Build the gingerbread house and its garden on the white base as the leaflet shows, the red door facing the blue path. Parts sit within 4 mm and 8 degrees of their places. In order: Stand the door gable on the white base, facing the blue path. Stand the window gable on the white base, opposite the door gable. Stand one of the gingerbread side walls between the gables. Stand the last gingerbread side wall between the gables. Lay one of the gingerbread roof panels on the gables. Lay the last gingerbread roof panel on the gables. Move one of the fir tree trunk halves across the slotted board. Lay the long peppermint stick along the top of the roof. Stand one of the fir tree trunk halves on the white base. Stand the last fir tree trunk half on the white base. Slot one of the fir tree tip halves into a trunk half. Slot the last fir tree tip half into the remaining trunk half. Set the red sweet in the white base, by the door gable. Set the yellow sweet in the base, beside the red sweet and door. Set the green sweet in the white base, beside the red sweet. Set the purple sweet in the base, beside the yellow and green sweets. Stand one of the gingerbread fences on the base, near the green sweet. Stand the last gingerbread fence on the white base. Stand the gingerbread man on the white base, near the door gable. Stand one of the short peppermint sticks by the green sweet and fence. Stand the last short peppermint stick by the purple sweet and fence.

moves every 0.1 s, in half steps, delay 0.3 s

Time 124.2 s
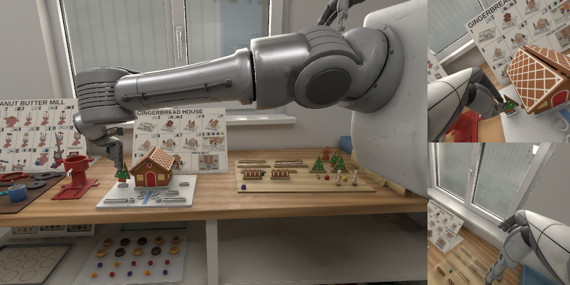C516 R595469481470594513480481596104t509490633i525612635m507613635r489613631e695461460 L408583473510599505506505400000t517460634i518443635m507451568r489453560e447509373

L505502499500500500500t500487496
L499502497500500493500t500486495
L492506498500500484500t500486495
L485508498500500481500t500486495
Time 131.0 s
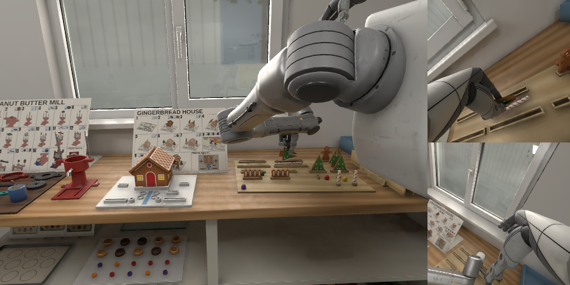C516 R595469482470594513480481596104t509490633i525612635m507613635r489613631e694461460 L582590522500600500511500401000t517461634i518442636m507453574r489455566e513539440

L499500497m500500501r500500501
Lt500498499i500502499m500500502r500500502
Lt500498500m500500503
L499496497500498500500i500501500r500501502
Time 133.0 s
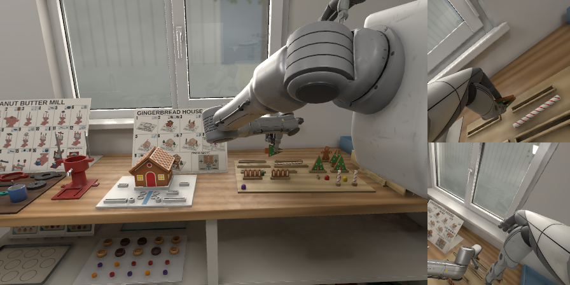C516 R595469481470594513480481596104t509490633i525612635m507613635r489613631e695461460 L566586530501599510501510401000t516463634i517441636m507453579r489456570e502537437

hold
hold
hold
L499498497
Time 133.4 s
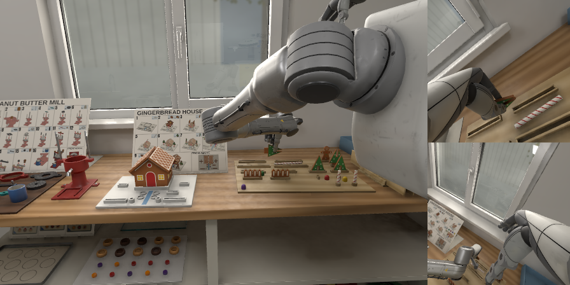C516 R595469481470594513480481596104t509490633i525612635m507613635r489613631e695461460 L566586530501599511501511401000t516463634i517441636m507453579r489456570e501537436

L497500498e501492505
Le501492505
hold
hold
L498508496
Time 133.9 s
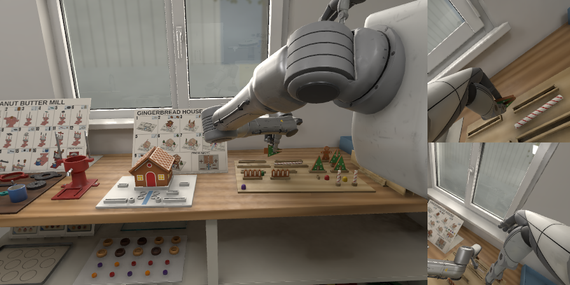C516 R595469481470594513480481596104t509490633i525612635m507613635r489613631e695461460 L566587530501599511501511401000t516463634i517441636m507453579r489456570e501537436

L496518495502500501500
L495524497504500500500
L494524499
L492518498503500499500
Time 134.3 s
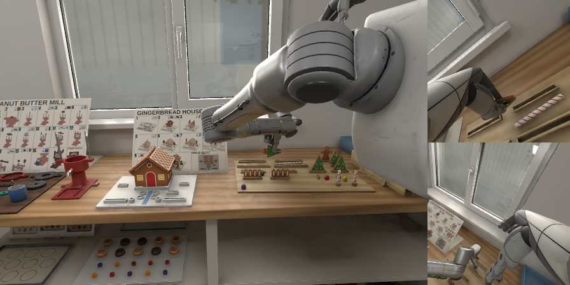C516 R595469481470594513480481596104t509490633i525612635m507613635r489613631e695461460 L565588530501599511501511401000t516463634i517441636m507453579r489456570e501537436

L492508498
L494500499503500507500
L497494498502498513500
L499492497501500514500
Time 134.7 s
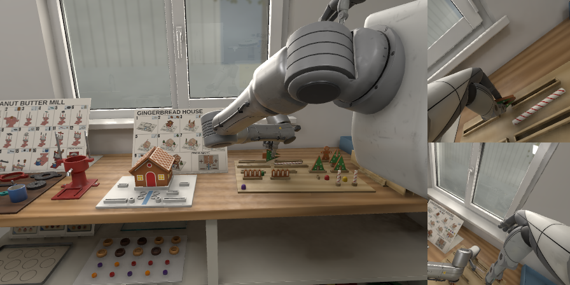C516 R595469481470594513480481596104t509490633i525612635m507613635r489613631e695461460 L564593530501599513501513401000t516463634i517441636m507453579r489456570e501540434

L499494497501500517500
L499494497501500517500
L499494497500500516500
L497494498500500516500
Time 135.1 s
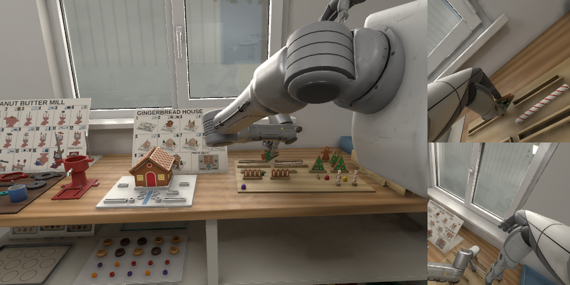C516 R595469481470594513480481596104t509490633i525612635m507613635r489613631e695461460 L563592530493599514500515401000t516463634i517441636m507453579r489456570e502539435

L497494498500500516500
L498494499501500514500
L499494497502500515500
L498496496501500517500
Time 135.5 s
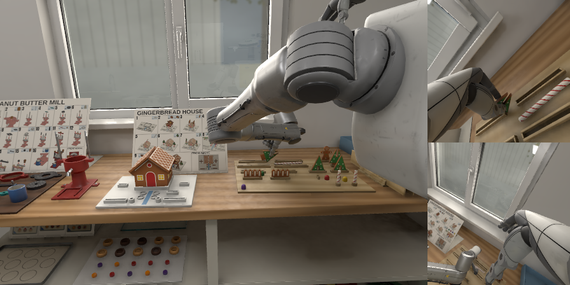C516 R595469481470594513480481596104t509490633i525612635m507613635r489613631e695461460 L562591530480597515498515401000t516462634i517441636m507453579r489456570e505538437

L497496498500500516500e518488513
L497496498500500516500
L497496498500500516500
L497496498501500514500
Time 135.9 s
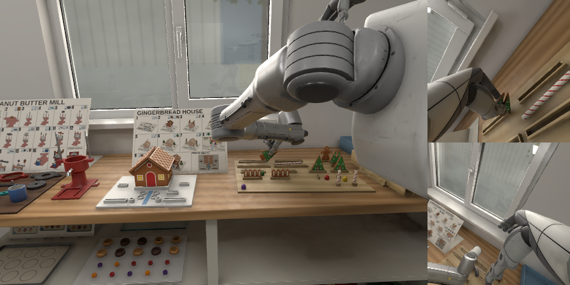C516 R595469481470594513480481596104t509490633i525612635m507613635r489613631e695461460 L561591530469594515496515401000t516462634i517441636m507453579r489456570e507537439

L497496498501500514500
L498496496501500510500
hold
L499498497
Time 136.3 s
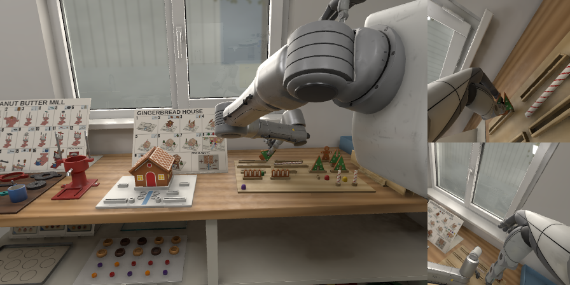C516 R595469481470594513480481596104t509490633i525612635m507613635r489613631e695461460 L560590530459590515495514401000t516462634i517441636m507453579r489456570e510535441

hold
hold
L494498499497498493500
L489496498494498487500
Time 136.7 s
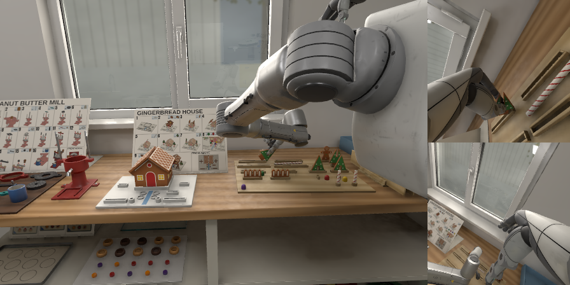C516 R595469481470594513480481596104t509490633i525612635m507613635r489613631e695461460 L560590530456588516494515401000t516462634i517441636m507453579r489456570e511534442

L485492498496500479500
L482492499499500474500
L479492499500500469500e459502483
L479494499499500467500e457502479
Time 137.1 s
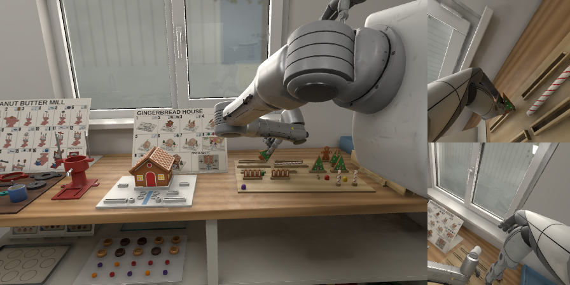C516 R595469482470594513480481596104t509490633i525612635m507613635r489613631e695461460 L559590530462592513496512401000t516462634i517441636m507453579r489456570e510534441

L478496498498500464500e457506474
L478496498498500464500
L476498497500500465500
L476498497499500467500
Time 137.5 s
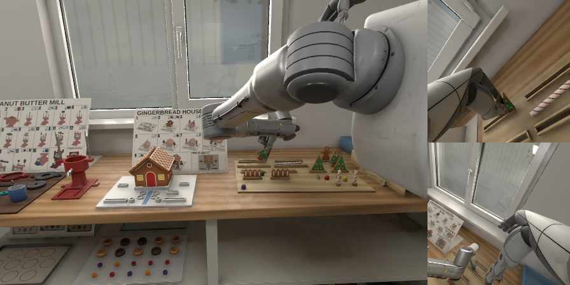C516 R595469481470594513480481596104t509490633i525612635m507613635r489613631e695461460 L556589530483598512499512401000t516463634i517441636m507453579r489456570e501535437

L478500498499500467500
L478500498499500467500
L478500498499500467500
L478502498499500467500
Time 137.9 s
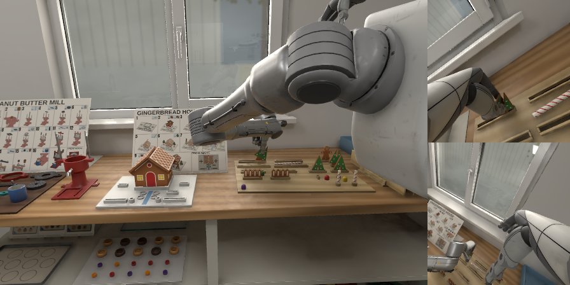C516 R595469481470594513480481596104t509490633i525612635m507613635r489613631e695461460 L552589530509599511502511401000t516463634i517441636m507453579r489456570e492537431

L479502499500500469500
L479502499500498472500e483502485
L484502500499498474500
L488504497499500478500
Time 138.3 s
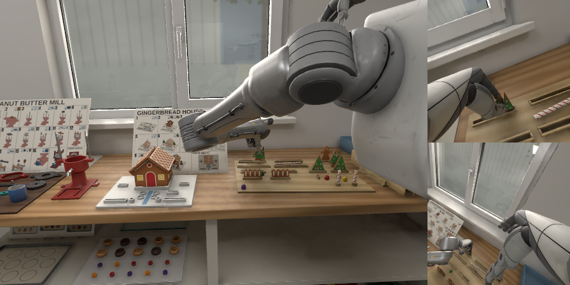C516 R595469481470594513480481596104t509490633i525612635m507613635r489613631e695461460 L548590531535593510504509400000t516463634i517441636m507453579r489456570e485540424

L492502498501500487500
L499502497
L502502497
hold
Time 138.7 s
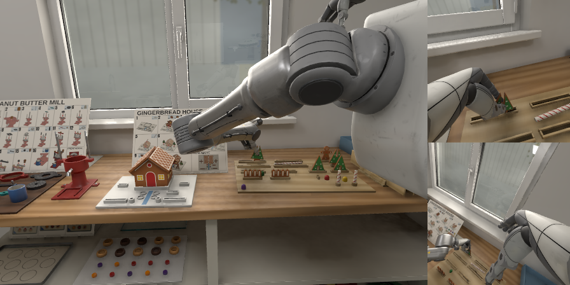C516 R595469481470594513480481596104t509490633i525612635m507613635r489613631e695461460 L545590531548587510506508400000t516463634i517441636m507453579r489456570e482540421

L501500498
hold
hold
Lt500499500i500501500
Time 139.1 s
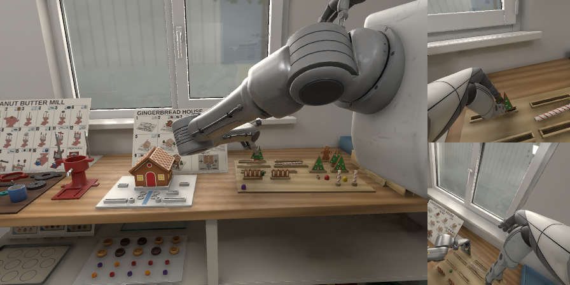C516 R595469481470594513480481596104t509490633i525612635m507613635r489613631e695461460 L545591531549587510506508401000t516462634i517441636m507453579r489456570e482540421

L501500498t500501500i500499500
hold
Lt500502500i500499500
Li500498500
Lt499503500i499496500
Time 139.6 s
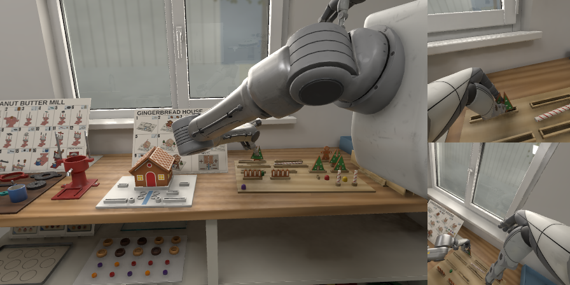C516 R595469481470594513480481596104t509490633i525612635m507613635r489613631e695461460 L545591531549587510506508401000t516462634i517441636m507453579r489456570e482541421

L500496496t499506500i499491500m500500501r500500501
L500494496t499509500i499489500
L497488498t498509500i499489500
L492480498t499505500
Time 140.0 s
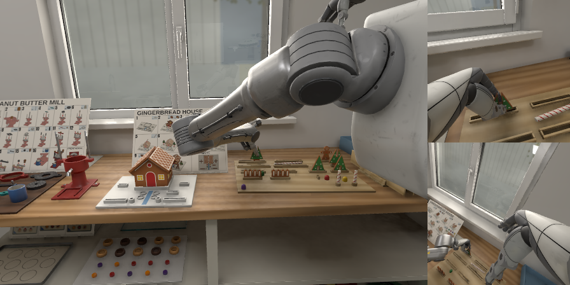C516 R595469481470594513480481596104t509490633i525612635m507613635r489613631e695461460 L545591531549587510506508401002t516465634i517439636m507453579r489456570e482541421

L487470495t500501500
L485460494t500498500
L489454496
L495458497
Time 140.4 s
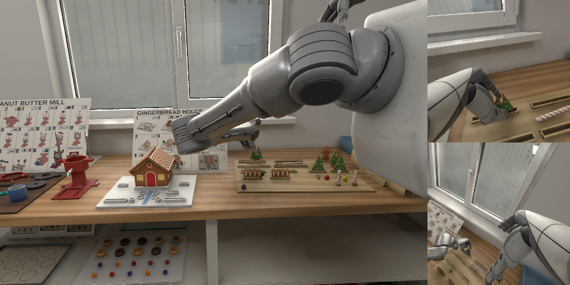C516 R595469481470594513480481596104t509490633i525612635m507613635r489613631e695461460 L545589531549587510506508401018t514474634i516427636m507453580r489456571e481539420

L499474497
hold
hold
hold
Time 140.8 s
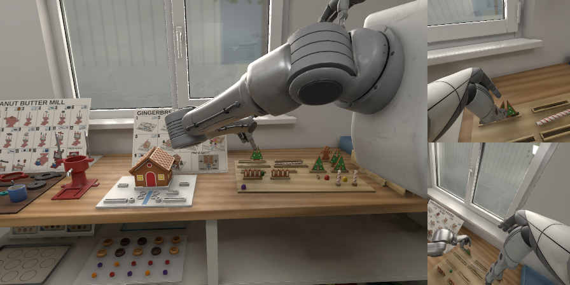C516 R595469481470594513480481596104t509490633i525612635m507613635r489613631e695461460 L542581530549586511507508401016t515472634i516426636m507453580r489456571e478535420

L509484496498500503500t500496500i500506500
L523472493498498508500t501494500i500507500
L551478488496496519500i501508500
L578494481493496528500t501495500i501508499e546496544
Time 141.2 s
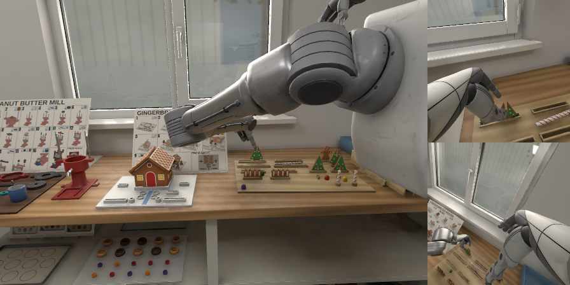C516 R595469481470594513480481596104t509490633i525612635m507613635r489613631e695461460 L543579530548587510506508400015t515472634i516427636m507453580r489456571e478534421

L596510480491494534500t501496500i501507499e567498556
L601522479492494537500t501496500e583502561
L604532478492494537500t501495500i500502500e596506562
L599536478490494536500t500498499i500502499e605504558
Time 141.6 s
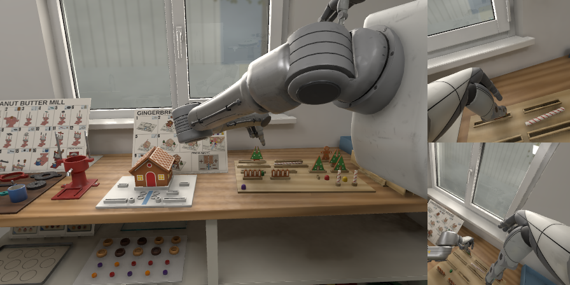C516 R595469481470594513480481596104t509490633i525612635m507613635r489613631e695461460 L554577527535593507508505400005t516466634i517436636m507453580r489456571e482533425

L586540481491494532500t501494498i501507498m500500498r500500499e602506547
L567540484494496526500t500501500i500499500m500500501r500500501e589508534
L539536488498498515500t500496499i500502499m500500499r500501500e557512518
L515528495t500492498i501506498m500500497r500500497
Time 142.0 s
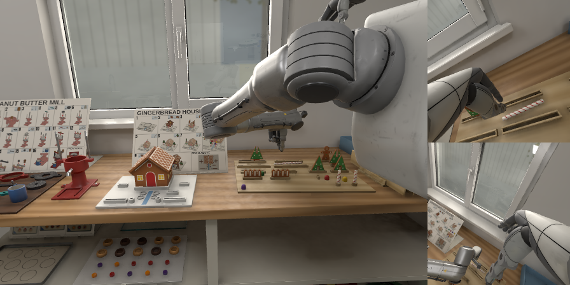C516 R595469482470594513480481596104t509490633i525612635m507613635r489613631e694461460 L574584523510600502512501401000t517461634i518441635m507453580r489456571e501534437

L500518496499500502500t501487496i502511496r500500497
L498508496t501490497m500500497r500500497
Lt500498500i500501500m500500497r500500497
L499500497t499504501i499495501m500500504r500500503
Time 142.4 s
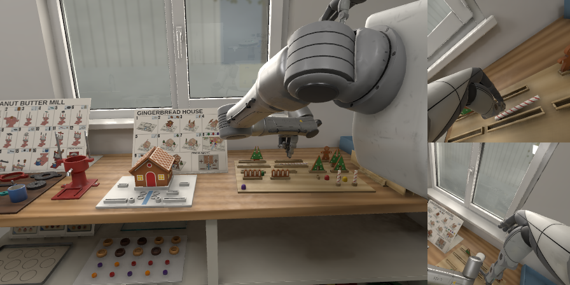C516 R595469481470594513480481596104t509490633i525612635m507613635r489613631e694461460 L581592522500600499514500401000t518456633i518444634m507453577r489456568e513536442

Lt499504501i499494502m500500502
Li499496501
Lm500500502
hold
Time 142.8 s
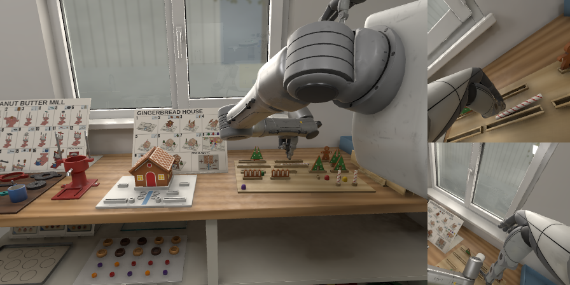C516 R595469481470594513480481596104t509490633i525612635m507613635r489613631e694461460 L581593522499600499514499401000t517458634i518442634m507453577r489457569e513537442

L507498497500500496500
L522502494502500489500
L539504493502500480500
L553506489502500473500
L557508490502500473500
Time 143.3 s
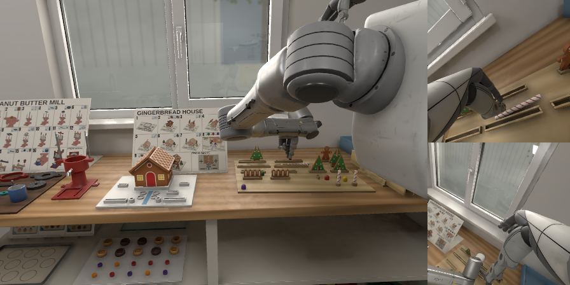C516 R595469481470594513480481596104t509490633i525612635m507613635r489613631e695461460 L582593522502600499514499401000t517460634i517439635m507453580r489456571e513537441

L552508491503500476500e518524492
L537512492501500482500e514518492
L517518494502500489500e511516493
L505518496
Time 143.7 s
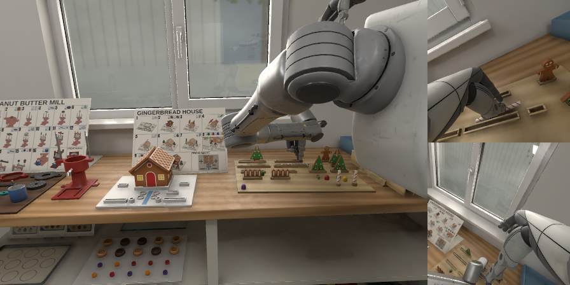C516 R595469481470594513480481596104t509490633i525612635m507613635r489613631e695461460 L594595520519598501514498401000t517460634i517439635m507453580r489456571e516543439

L499514497
L505508499500498500500
L517504503500494500500
L525502508500490500500t500499500
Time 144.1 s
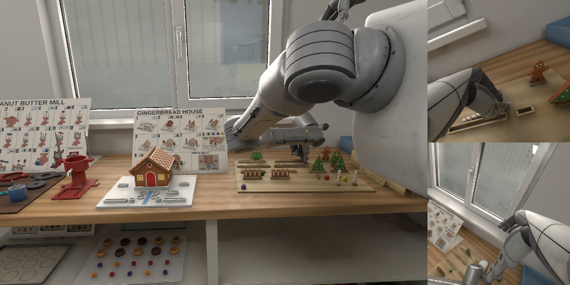C516 R595469481470594513480481596104t509490633i525612635m507613635r489613631e695461460 L598598520526597501514498401000t517460634i517439635m507453580r489456571e518546438

L530498513500488500500i500501500
L531498514500486500500t500494498i501506498m500500499r500500499
L529498515500484500500t500493498i501507498m500500497r500500497
L526498515502484501500t500493498m500500496
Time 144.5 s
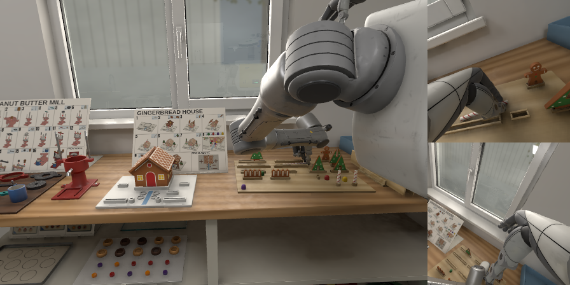C516 R595469481470594513480481596104t509490633i525612635m507613635r489613631e695461460 L602599521526597502519497402000t517460634i517439635m507453580r489456571e523547438

L526498515502486501500t500494498r500500497
L525498517503486499500t500494498m500500497r500499497
L525498517501484498500t500494498m500500497
L522498518500486500500t500494498m500500497r500499498
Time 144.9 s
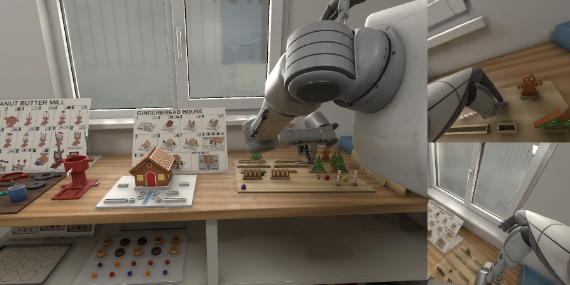C516 R595469481470594513480481596104t509490633i525612635m507613635r489613631e695461460 L609599526525597505531497405000t517459634i517440635m507453577r489456568e536547440

L519498516502488501500t500494498e548484510
L514498511502490501500t500494498m500500498r500500499
L508498507t500494498r500500499
L502488501500496500500
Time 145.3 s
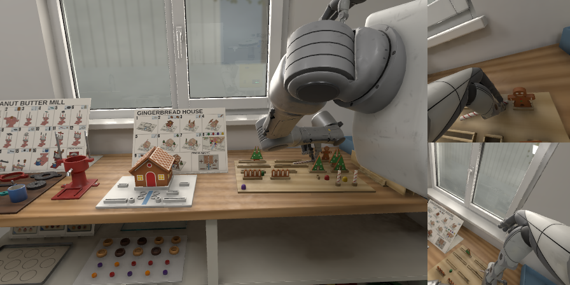C516 R595469481470594513480481596104t509490633i525612635m507613635r489613631e695461460 L614599530525597507539497408000t517459634i517441635m507453574r489455565e544546441

L498474499
L491466495499500506500t500496499
L481468489496502514500t500496499i501504498
L472476484492502521500t500495499i501505498m500499499r500499499
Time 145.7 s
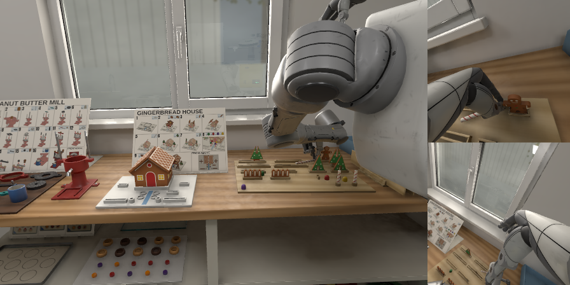C516 R595469482470594513480481596104t509490633i525612635m507613635r489613631e694461460 L615598531524597509543497410000t518456633i518443634m507453572r489455564e549543442

L469484482490502524500t499504501i499496501m500500508r500501506
L470488484490500524500r500501506
L475490487492500521500r500501506
L483492490494500515500
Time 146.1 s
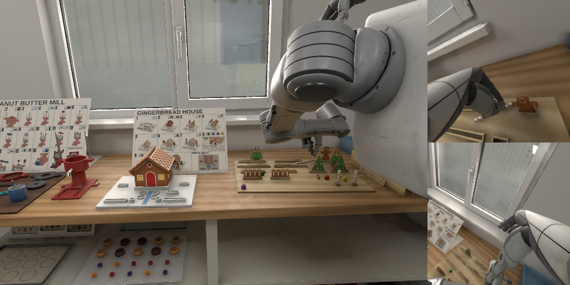C516 R595469481470594513480481596104t509490633i525612635m507613635r489613631e694461460 L610592529511599504543499410000t518456633i518443634m507453573r489455565e547539444

Lt500500501
hold
hold
hold
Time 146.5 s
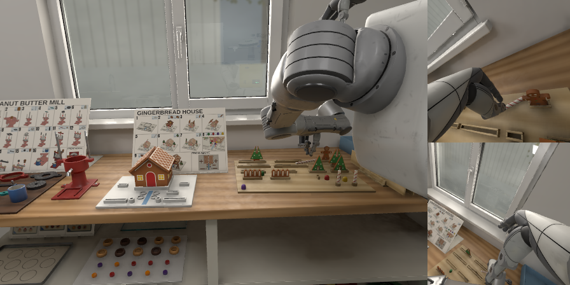C516 R595469482470594513480481596104t509490633i525612635m507613635r489613631e694461460 L606591527500600499543499410000t517460634i517439635m507453580r489456571e548537445

Lt500502500i500497501
Lt498512502i499485503
Lt495528502i498472503
Lt494537501i498465501
Lt494537497i499465497
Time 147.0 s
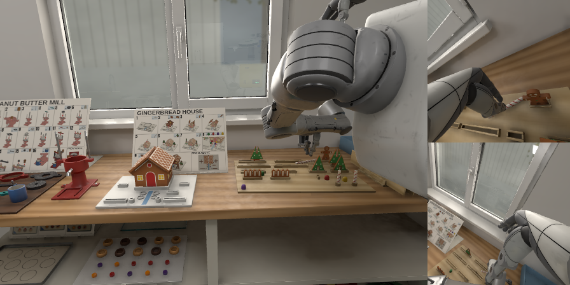C516 R595469481470594513480481596104t509490633i525612635m507613635r489613631e694461460 L606591527500600499543499410000t517460635i517438636m507453580r489456571e548537445

Li501476496
Lt498514497i501487497
hold
hold
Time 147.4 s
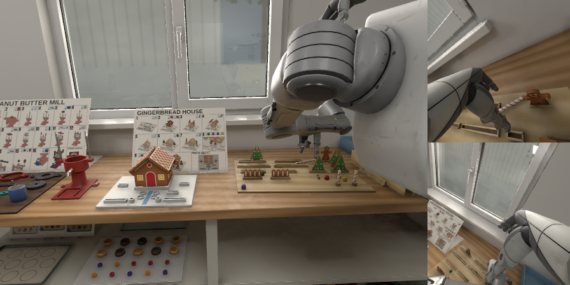C516 R595469481470594513480481596104t509490633i525612635m507613635r489613631e694461460 L606591527500600499543499410060t510501636i515397637m507453580r489456571e548537445

Lt501495501i500503501
Lt501491501i500507501
L497496498t502489500i500510500
Lt502490500i500510500
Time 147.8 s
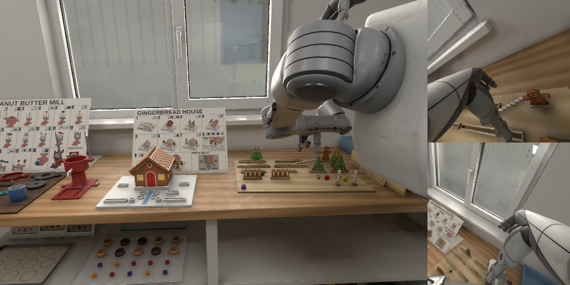C516 R595469481470594513480481596104t509490633i525612635m507613635r489613631e694461460 L606591527500600499543499410072t509510633i516389635m507453580r489456571e548537445

L498494496501500498500t502491499i500509499
L498494496t502491496i500510496
L498494496501500498500t502490492i500511492
L497494498t503490490i500510490
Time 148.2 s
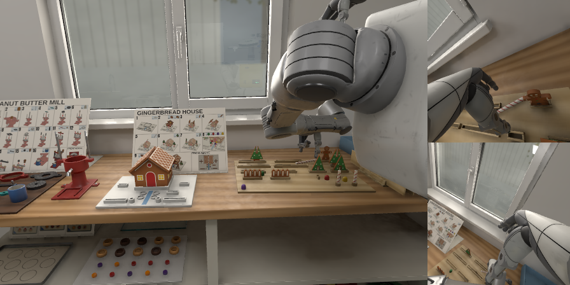C516 R595469481470594513480481596104t509490633i525612635m507613635r489613631e694461460 L606591527500600499543499410053t511497634i516401635m507453580r489456571e548537445

L495492497501500498500t502490492i500509492
L495492497502500497500t502490496i501509496
L496492495502500497500t502492498i501509498
L498492496502500497500i500503499
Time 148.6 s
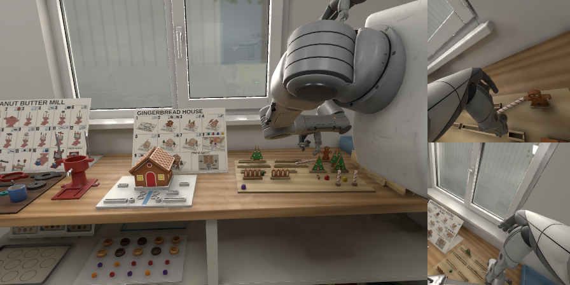C516 R595469481470594513480481596104t509490633i525612635m507613635r489613631e694461460 L606590527501600500543499410033t514484625i516416626m507453580r489456571e547537445

L495494497501500494500i500503500e487498502
L493498496502500492500t498506503i500501500e482502499
L490500494504500489500t499504502i501506499m500500499r500500499e477510496
L490502494505500487500t500499500i500501500m499500500r500501501
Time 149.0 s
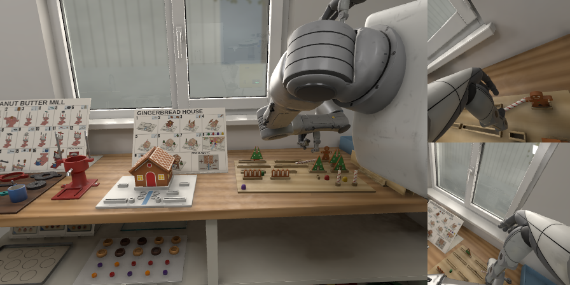C516 R595469481470594513480481596104t509490633i525612635m507613635r489613631e694461460 L605589527504600501543500410020t516475622i517424623m507453580r489456571e545538445

L490506494505500487500t500502499i500501500m499500500
L489508496505500487500t500495497i500503499m500500499r500500499
L491512495504500486500t501496499i500499500m500500501r500499500
L493514496505500487500t500494499i500502500m501500500r500500499
